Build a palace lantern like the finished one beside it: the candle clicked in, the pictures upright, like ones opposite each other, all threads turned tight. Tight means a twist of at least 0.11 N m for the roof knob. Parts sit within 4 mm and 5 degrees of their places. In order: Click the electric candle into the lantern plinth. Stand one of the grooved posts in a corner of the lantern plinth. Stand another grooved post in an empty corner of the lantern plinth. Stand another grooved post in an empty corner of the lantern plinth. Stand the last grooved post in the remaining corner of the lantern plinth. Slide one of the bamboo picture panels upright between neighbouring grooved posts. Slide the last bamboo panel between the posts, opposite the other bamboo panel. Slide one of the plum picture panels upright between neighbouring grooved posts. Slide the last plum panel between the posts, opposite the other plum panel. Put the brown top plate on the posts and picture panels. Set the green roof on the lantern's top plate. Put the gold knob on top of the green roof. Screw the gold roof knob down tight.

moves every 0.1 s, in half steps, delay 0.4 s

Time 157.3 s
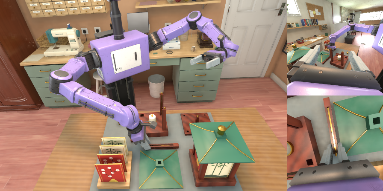C538 R494681381534594499498500400021e404607409 L560608443415506448450524583094e580587543

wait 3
R502496495
R502486495
R502470495498498504500
R501456494495494506500
R499446493490488513500
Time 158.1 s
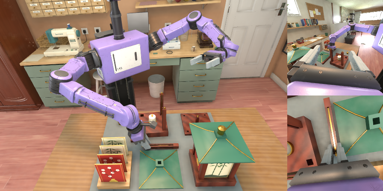C538 R494681381534594499498500400017e404607409 L560608443415506448450524583094e580587543

R497444492484482517500
R497446492479478523500
R498450490473474527500
R498450490472470529500
R496450489469470530500
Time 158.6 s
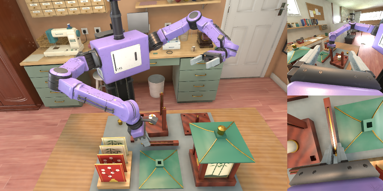C538 R494672380530595496502495400017e405602410 L560608443415506448450524583094e580587543

R496450489469468530500
R497450488468470532500
R497450488471468531500
R497450488471470531500
R496448489471470531500
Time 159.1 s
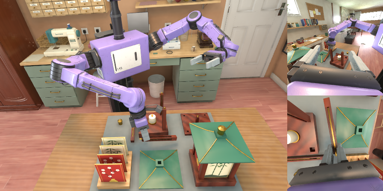C538 R493662380514597482523480405017e410592413 L560608443415506448450524583094e580587543

R498448490469470530500
R499448493468468532500
R498448495468468532500
R498448499471468531500
R498450505471470531500
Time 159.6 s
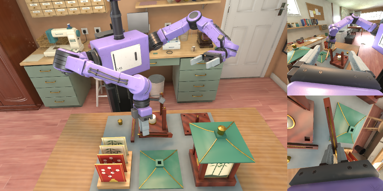C538 R491651378499593463549468419017e416583418 L560608443415506448450524583094e580587543

R497454512471470531500
R496460518469470530500
R496466524469470530500
R496472529469470530500
R496478533471470531500
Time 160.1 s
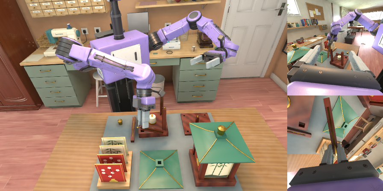C538 R491643379492584446569465436017e420574424 L560608443415506448450524583094e580587543

R494482537471468531500
R495488540471468531500
R495492541471468531500
R496494542469470530500
R496494542471470531500
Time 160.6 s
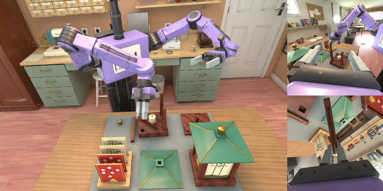C538 R489637385489569428586470458017e422566432 L560608443415506448450524583094e580587543

R498494543469470530500
R497496545471470531500
R498500543472470529500
R498506539474474528500
R500512530479478523500
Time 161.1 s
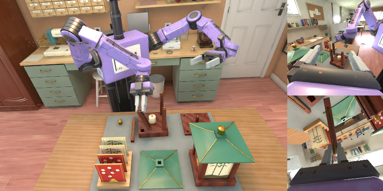C538 R488634394494550413598484485017e426560440 L560608443415506448450524583094e580587543

R501520522484484517500
R501520512
R502518505
hold
hold
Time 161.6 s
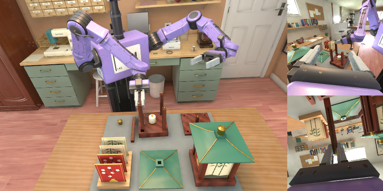C538 R488635401501536407600498501017e431557449 L560608443415506448450524583094e580587543

hold
hold
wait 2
R503504499
hold
hold
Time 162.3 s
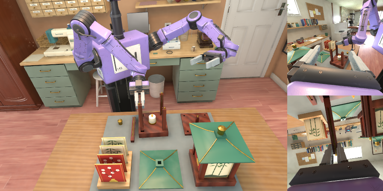C538 R488637402502534406600500503017e433557449 L560608443415506448450524583094e580587543

R503508499
R502512501
R501514498
R501514498
R501516498
R503520499
R503528499
R503534497
R503540497
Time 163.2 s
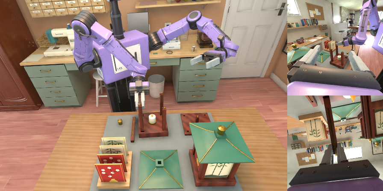C538 R487638402502534406600500503017e434558449 L560608443415506448450524583094e580587543

R502538496
R501530498
hold
hold
R503506499
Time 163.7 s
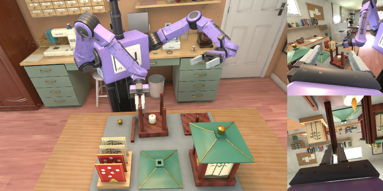C538 R487644402502534406600500503017e438560448 L560608443415506448450524583094e580587543

hold
hold
R503506497502500501512
hold
hold
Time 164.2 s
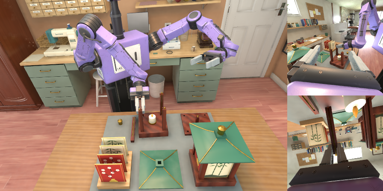C538 R487645402502533406600500502017e439561448 L560608443415506448450524583094e580587543

hold
hold
hold
R503500503
R502492516
R500482529
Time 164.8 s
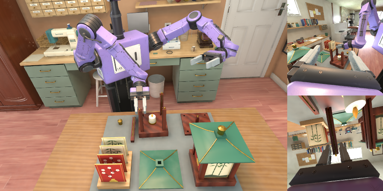C538 R487646402502534406600500503029e439561448 L560608443415506448450524583094e580587543

R498474543504500500500
R497476545513500499500
R498486539524500500500
R495502526537500501500
R493518515546500501500
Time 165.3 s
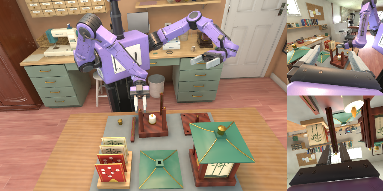C538 R487644405502534406600500503029e438559449 L560608443415506448450524583094e580587543

R493530506552502501500
R492536503555502500500
R490540502555502500500
R490544502555502500500
R485552500555502500500
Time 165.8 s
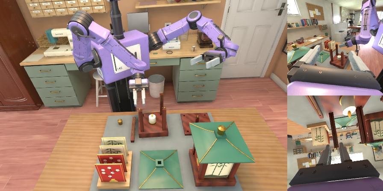C538 R486642411502551414600500503029e427558444 L560608443415506448450524583094e580587543

R478564499555502500500
R469580495546502501500
R462594487535504500500
R461598485
R463590484506504501500
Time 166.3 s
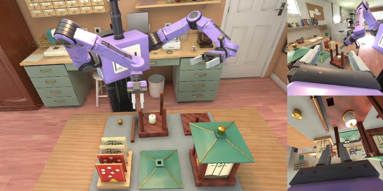C538 R484650412501577437600500501029e415565432 L560608443415506448450524583094e580587543

R473568488497502501500
R484542491496502500500
hold
hold
hold
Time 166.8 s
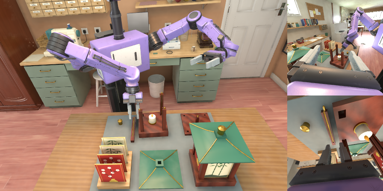C538 R476667410499587451600500499029e411573424 L560608443415506448450524583094e580587543

hold
R500514496500500500495
R499524493
R499540488
R499550487
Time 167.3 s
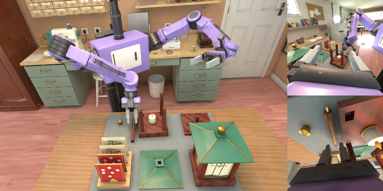C538 R475670409499587450600500499029e412573424 L560608443415506448450524583094e580587543

R502552486
R503552488
R502542490
R501534492
hold
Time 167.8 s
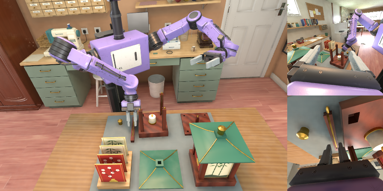C538 R474676408499586450600500499024e414576422 L560608443415506448450524583094e580587543

R502514495
hold
hold
hold
hold
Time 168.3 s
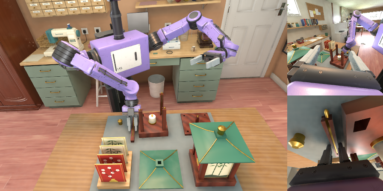C538 R474682407499587450600500499024e416579420 L560608443415506448450524583094e580587543

R501502498500500500476 L504502495500500500460
L504502495500500500460
L504502495500500500465
hold
hold
hold
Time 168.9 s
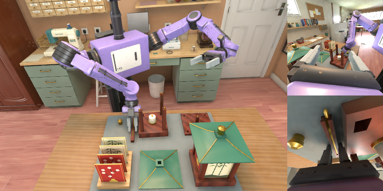C538 R474682407499586450600500499017e416580420 L560608443415506448450524583054e580587543

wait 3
R503502497
R503496497 L499504497498502499500
R503484499 L485504500494506495500
R504466502504502500500 L465506504484514491500
R504444506507506499500 L443508510476522485500
R504422515514512498500 L425510515471528482500
R508402526521518496500 L414512516465530480500
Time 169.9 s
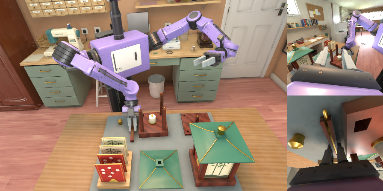C538 R474681407499586450600500499017e416579420 L559608443414505448451526584044e580587543

R510390537529524498500 L409510518463532479500
R514382548535530496500 L406512519461534478500
R516380558539532496500 L406512519461534478500
R518378563540534494500 L408514520462534477500
R519382570542534495500 L408514520462534477500
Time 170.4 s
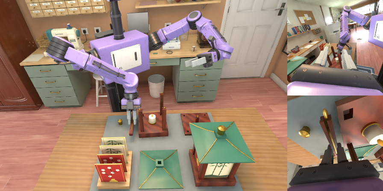C538 R475666410497591458600499491017e409573424 L545609446408507462469546583044e580587542

R523384576540532494500 L408514520462534477500
R525394586539532496500 L408514520463534479500
R529406592539532496500 L409514518463534479500
R529426592537530497500 L409516516465532480500
R527450582532526497500 L408516514469528482500
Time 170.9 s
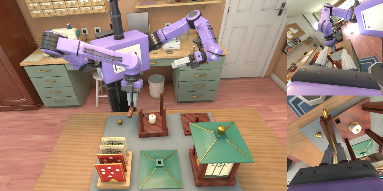C538 R478641423495599484595500468017e403569427 L525611451403515483498570571044e578585538

R519472561523518497500 L414518510476522485500
R512488536 L426516504484514491500
L447514500
L470510498496504498500
hold
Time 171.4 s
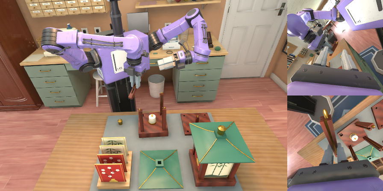C538 R483629439496600505588506453017e404567429 L507614455403524497519583553044e575581532

hold
hold
hold
hold
hold
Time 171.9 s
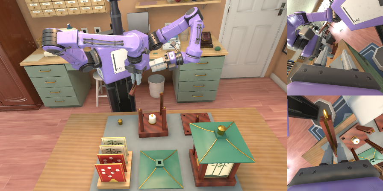C538 R483629441497600507588506452017e404568429 L502615455403526499522584550044e574580530

R503500497
L500500496
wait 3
L502502495
hold
hold
L492506494500498500500
L478510495
L463514494
L452516494498498499500
L448516494
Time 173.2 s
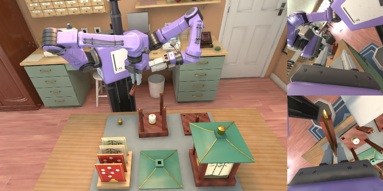C538 R483629440497600507588506452017e404567429 L502615455403526499522584550044e574579530

L450516495
L459514495
L469512495
L480508495
hold
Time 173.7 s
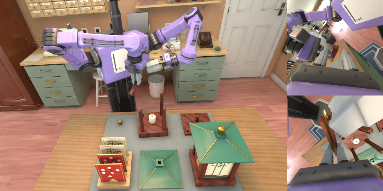C538 R483629440497600507588506452017e404567429 L493617455403526498521584550044e573578528

hold
hold
hold
L502502495502500501460
L502502495502500501460
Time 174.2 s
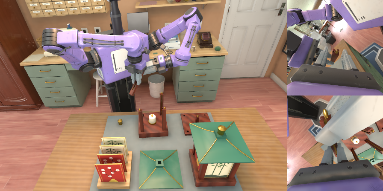C538 R483629440497600507588506452017e404567429 L488619455403526497521584550044e572578526

L502502495500500500473
L502502495500500500500
hold
hold
R503500499502500501523
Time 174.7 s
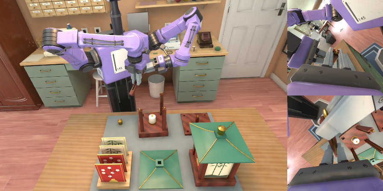C538 R483629440497600507587506452017e404568429 L489619455403526498521584550017e572578526

hold
hold
hold
hold
hold
R502492495
